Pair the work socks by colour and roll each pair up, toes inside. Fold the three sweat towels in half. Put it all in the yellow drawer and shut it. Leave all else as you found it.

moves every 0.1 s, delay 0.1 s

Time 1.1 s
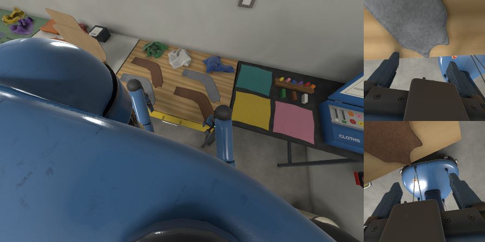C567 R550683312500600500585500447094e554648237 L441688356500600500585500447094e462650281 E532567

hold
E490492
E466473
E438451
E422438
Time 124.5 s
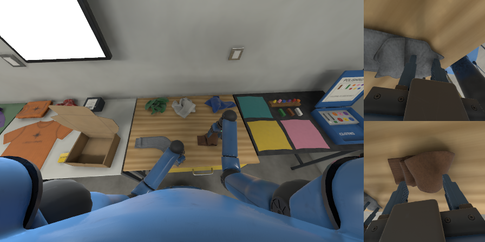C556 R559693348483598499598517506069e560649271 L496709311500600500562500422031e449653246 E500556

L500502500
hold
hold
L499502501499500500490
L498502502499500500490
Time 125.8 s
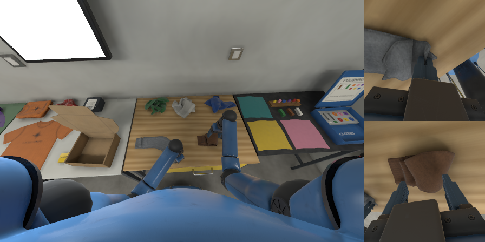C556 R559693348483598499598517506069e560649271 L495710313500600500562500422004e450653247 E500556

hold
hold
hold
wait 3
L499497501498500498500
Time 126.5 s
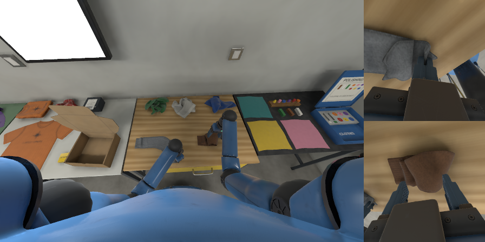C556 R559693348483598499598517506069e560650271 L495710313500600500562500422004e450653247 E500556

L498493502495500495500
L498489503493500492500
L498486504492499489500
L498488504491499488500
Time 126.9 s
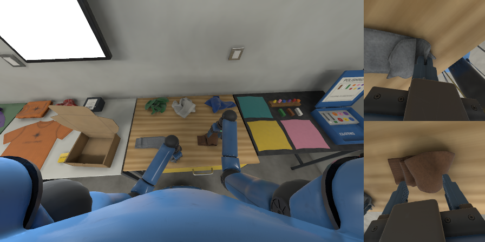C556 R559693348483598499598517506069e560649271 L494706314509599492562488422004e450653248 E500556

L497492505490499489500
L496495506490498489500
L495497507491498488500
L494498507491498489500
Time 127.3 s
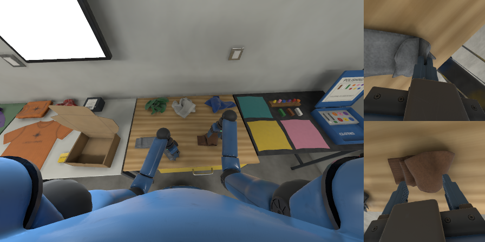C556 R559693348483598499598517506069e560650271 L492703316527594478559466427004e451653253 E500556

L494497507490498489500
L494497508490498489500
L493498509491498489500
L492500510491498489500
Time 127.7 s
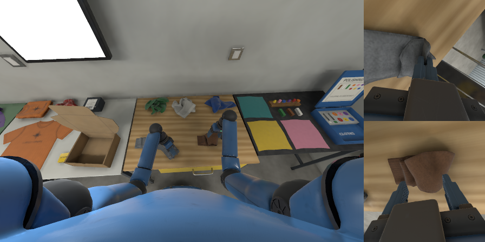C556 R559693348483598499598517506069e560649271 L490702320544583466554445436004e451652260 E500556

L492502510490498489500
L491505511489498489500
L491508511490498490500
L492507509492498493500
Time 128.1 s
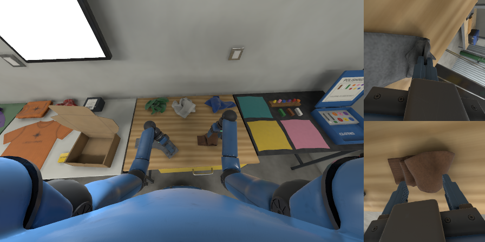C556 R559693348483598499598517506069e560650271 L486703325558568455544427447004e450650271 E500556

L495505506495498495500
L498502503498499497500
hold
L500500500
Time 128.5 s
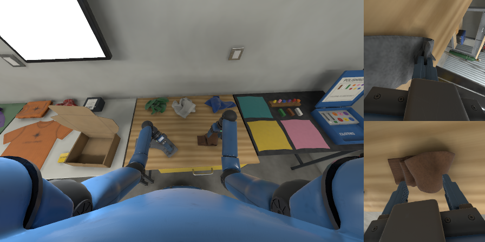C556 R559693348483598499598517506069e560649271 L484705327564560452540421453004e448647278 E500556

hold
hold
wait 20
L500499499500500500507
L500498499500500500511
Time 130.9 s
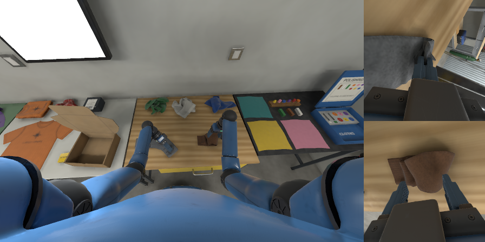C556 R559693348483598499598517506069e560649271 L484705327563561452540421453004e448647278 E500556

L501498499
L501498498500500500516
L501497498
hold
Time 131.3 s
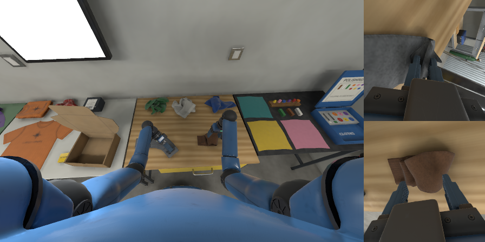C556 R559693348483598499598517506069e560649271 L484704326563561452540421453020e448648277 E500556

L497497503502500502500
L494494507506499504500
L491491511510498506500
L490490511513498508503
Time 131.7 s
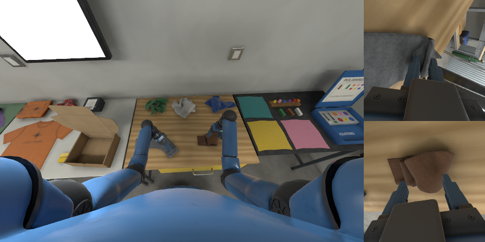C556 R559693348483598499598517506069e560649271 L483703328562565455543425450020e448648276 E500556

L493490507513499509500
L498490503512500510506
L501491499512500511500
L504492496512501511504
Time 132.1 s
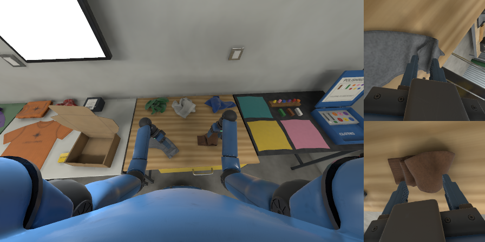C556 R559693348483598499598517506069e560649271 L480698331553580471553442438026e449650269 E500556

L505492494511502511500
R500499500 L506493493511502511503
L506496493511501511500
L505499494510501512504
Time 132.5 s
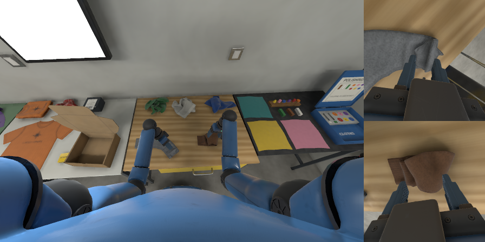C556 R559693348483598499598517506069e560649271 L483695329535593487560467427033e451653257 E500556

L504500495509501513500
L504501495508501514503
L504503495507501514500
L504503495507501514504
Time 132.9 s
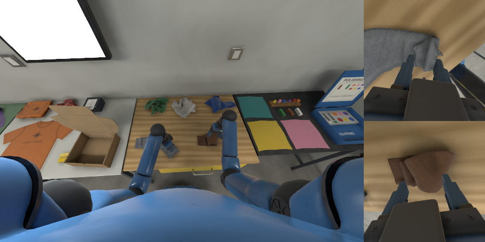C556 R559693348483598499598517506069e560649271 L484695326515599500564491423040e451653252 E500556

L503504495507501515500
L503505496507501514500
L503505497506501511500
L502503498504501507500
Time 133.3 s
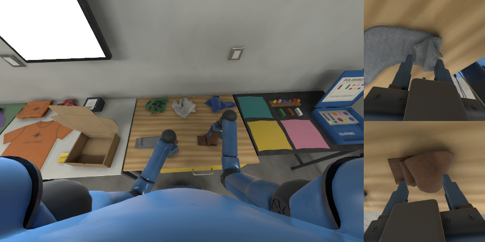C556 R559693348483598499598517506069e560649271 L486697325496599510562510423044e451653250 E500556

L501501499502500503500
L501501499500500501500
L500500500
hold
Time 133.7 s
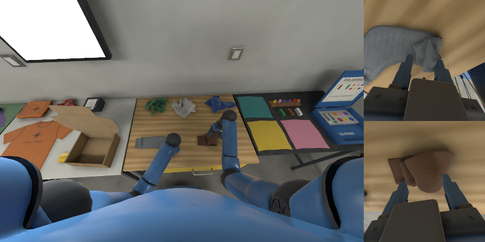C556 R559693348483598499598517506069e560649271 L486698324489598514561518423044e451653249 E500556

L500501499500500500497
L503505497
L505510495
L506514494500500500491
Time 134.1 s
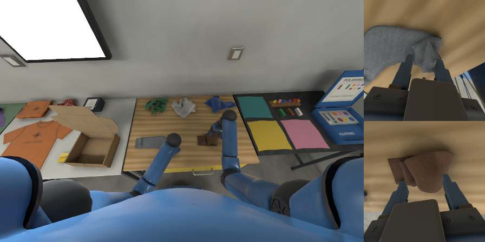C556 R559693348483598499598517506069e560649271 L487699324489598513561518423044e451653249 E500556

L505516494
L502515497501500500500
L500512499
L499509501
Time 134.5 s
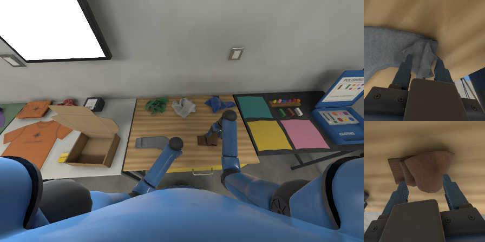C556 R559693348483598499598517506069e560649271 L489705322488598514561518423044e450653248 E500556

L499507501
L499504501
L500502501
hold
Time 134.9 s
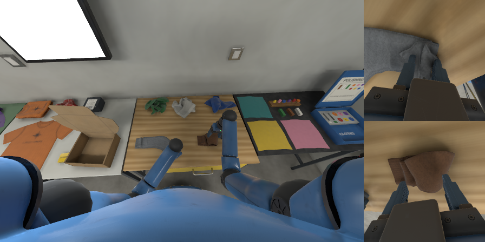C556 R559693348483598499598517506069e560649271 L488708322488598514561518423035e450653248 E500556

hold
L498501502501500502493
L497501503503500503486
L497501504504500503500
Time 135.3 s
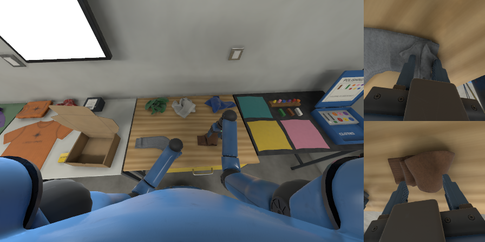C556 R559693348483598499598517506069e560649271 L488708323488598515561519423035e450653248 E500556

L497501504505500504479
L497501503507500506500
L497501503508500507483
L497500502508500506500
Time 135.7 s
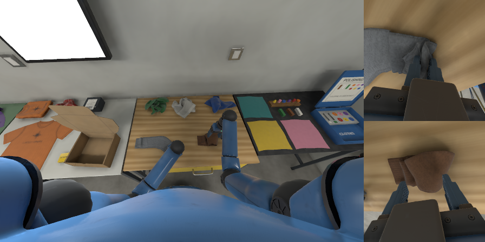C556 R559693348483598499598517506069e560649271 L487708324482596523559529425014e450653247 E500556

L498500501507500506497
L499500501
L500500501501500501500
hold
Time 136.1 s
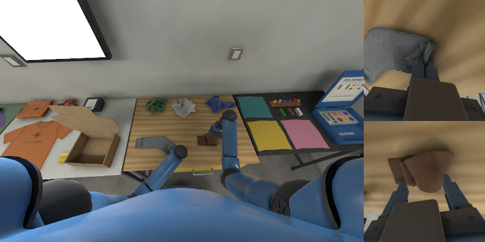C556 R559693348483598499598517506069e560649271 L486708325474591532556541428007e449653246 E500556

hold
hold
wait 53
L500496500498500498500
L501491499495500495500
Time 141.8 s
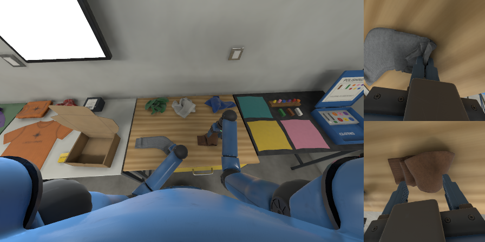C556 R559693348483598499598517506069e560649271 L486708325474591532556541428007e449653246 E500556

L501487499492500491500
L501484498489500489500
L501486498488500489500
L501489499488500489500
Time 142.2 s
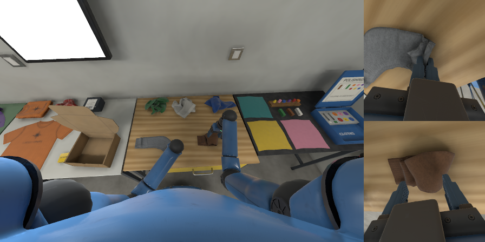C556 R559693348483598499598517506069e560649271 L487702324488598518561522424007e450653248 E500556

L500492501489500488500
L498494503490499488500
L496495505489499488500
L494495507489499487500
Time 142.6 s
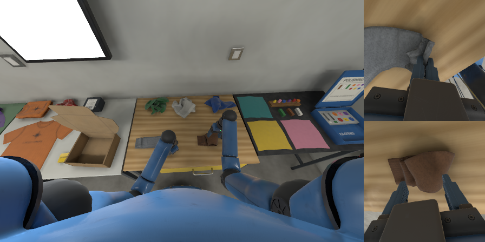C556 R559693348483598499598517506069e560649271 L487699324503600504563501422007e451653251 E500556

L493496508490499487500
L493497509490499488500
L493497509489498488500
L493498509489498488500
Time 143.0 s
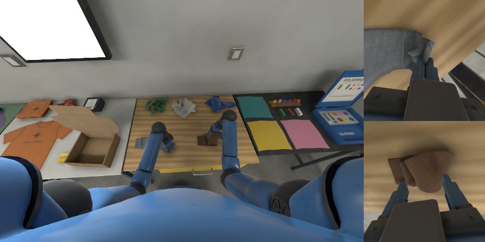C556 R559693348483598499598517506069e560649271 L484698328523597488561476425007e452652258 E500556

L492500509490498488500
L492502509490497488500
L492504508490497488500
L493505508490497488500
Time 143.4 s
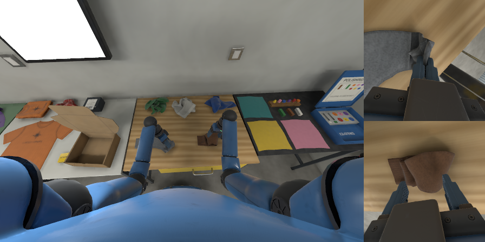C556 R559693348483598499598517506069e560649271 L480698333543586472557450434007e450650270 E500556

L494506508489497488500
L494506507489498488500
L495508505489498489500
L496509504489499490500
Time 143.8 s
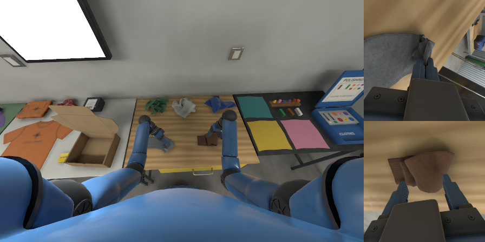C556 R559693348483598499598517506069e560649271 L477701336559570461547430447006e447646282 E500556

L497507503491500493500
L498505502493500496500
L500503500496500498500
hold
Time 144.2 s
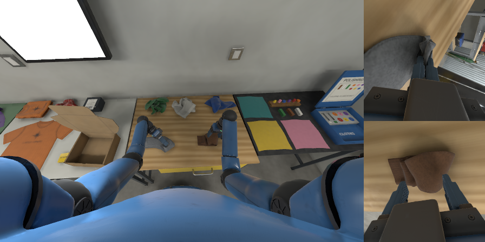C556 R559693348483598499598517506069e560649271 L476704337566558452540419457006e445641290 E500556

hold
hold
L500500500
hold
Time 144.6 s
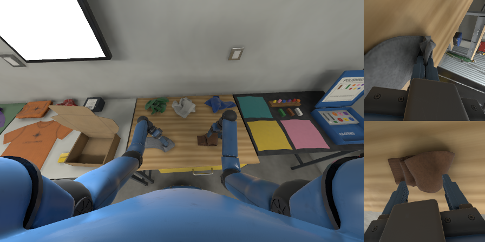C556 R559693348483598499598517506069e560649271 L476704337566558452540419457006e445641291 E500556

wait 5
L500499499500500500506
L501497498500500500511
L502497498
L502497498500500500508
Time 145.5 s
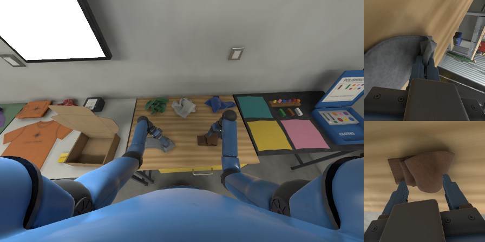C556 R559693348483598499598517506069e560649271 L477703337566558452540419457017e445642289 E500556

L501497499
L500497500501499500500
L497496503503499501500
L493494507506499504500
